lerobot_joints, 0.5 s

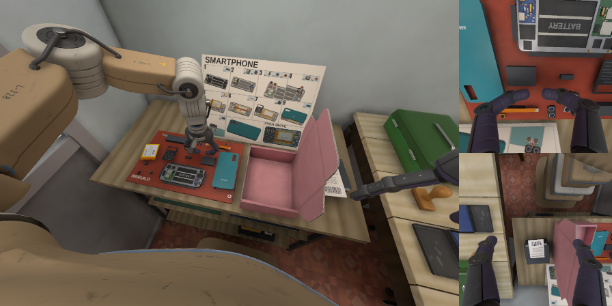R joints 148 39 -107 137 -70 43 100, 254 -240 276, 0 0 -100, 0 100 0, 126, tips 0 -74 146, 0 74 147. L joints 96 20 -112 86 -71 2 72, 432 210 32, 4 3 -100, -10 99 3, 18, tips 0 18 130, 0 -17 131. Torso joints 482. Base. Camera 94 18 542, 57 15 -80, 25 -97 0
{"right_j1.pos": 147.7, "right_j2.pos": 38.9, "right_j3.pos": -106.6, "right_j4.pos": 137.4, "right_j5.pos": -70.4, "right_j6.pos": 43.5, "right_j7.pos": 99.7, "right_grip.pos": 100, "right_thumb_x.pos": 0.0, "right_thumb_y.pos": -74.4, "right_thumb_z.pos": 146.1, "right_index_x.pos": 0.0, "right_index_y.pos": 73.6, "right_index_z.pos": 146.7, "left_j1.pos": 95.5, "left_j2.pos": 20.2, "left_j3.pos": -111.8, "left_j4.pos": 86.5, "left_j5.pos": -70.6, "left_j6.pos": 2.1, "left_j7.pos": 72.2, "left_grip.pos": 14, "left_thumb_x.pos": 0.0, "left_thumb_y.pos": 17.5, "left_thumb_z.pos": 130.4, "left_index_x.pos": 0.0, "left_index_y.pos": -16.6, "left_index_z.pos": 130.9, "t1.pos": 482.1, "forward.pos": 0.0, "left.pos": 0.0, "turn_left.pos": 0.0}

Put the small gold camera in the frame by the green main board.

{"right_j1.pos": 147.7, "right_j2.pos": 39.0, "right_j3.pos": -106.5, "right_j4.pos": 137.5, "right_j5.pos": -70.4, "right_j6.pos": 43.5, "right_j7.pos": 99.8, "right_grip.pos": 100, "right_thumb_x.pos": 0.0, "right_thumb_y.pos": -74.4, "right_thumb_z.pos": 146.1, "right_index_x.pos": 0.0, "right_index_y.pos": 73.6, "right_index_z.pos": 146.8, "left_j1.pos": 92.5, "left_j2.pos": -5.3, "left_j3.pos": -118.2, "left_j4.pos": 43.4, "left_j5.pos": -70.3, "left_j6.pos": 14.7, "left_j7.pos": 60.8, "left_grip.pos": 14, "left_thumb_x.pos": 0.0, "left_thumb_y.pos": 17.4, "left_thumb_z.pos": 130.4, "left_index_x.pos": 0.0, "left_index_y.pos": -16.8, "left_index_z.pos": 130.9, "t1.pos": 482.0, "forward.pos": 0.1, "left.pos": -0.2, "turn_left.pos": 0.0}
